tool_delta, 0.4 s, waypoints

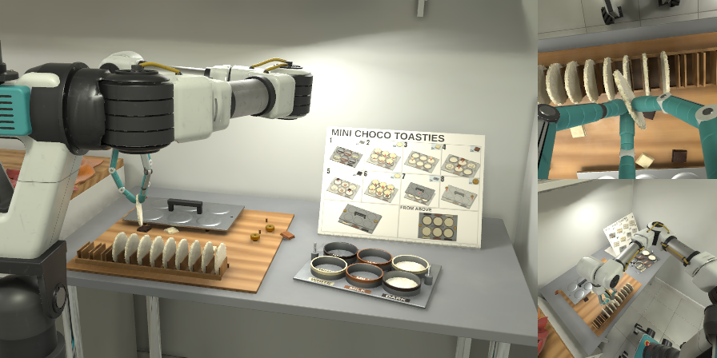R -291 486 1280, 6 100 -6, -65 8 76, 2, tips 0 -5 199, 9 6 200, -5 3 199. Base. Camera 1421, 0 32 95, 100 -1 0

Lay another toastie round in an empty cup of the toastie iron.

R423416510516498435498t500506498i491493496m507499497 B500500500
